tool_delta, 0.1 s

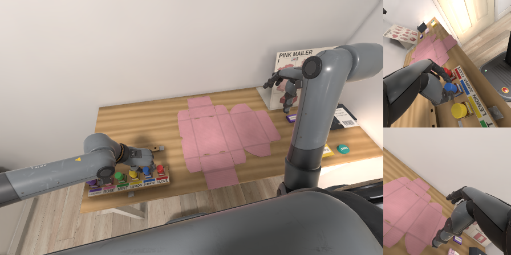R 290 391 387, 0 100 0, -21 0 98, 96, tips 17 -13 122, 29 106 123, 6 107 125, -18 107 121. L -183 625 216, -9 100 -2, -96 -9 -26, 10, tips 18 -28 123, 25 -64 125, 6 -45 63, -14 -43 56. Base. Camera 711, 0 83 55, 100 0 0

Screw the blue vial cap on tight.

R500500500 L500499499500498523490t502477493i498522491m500500500r500500500 B500500500
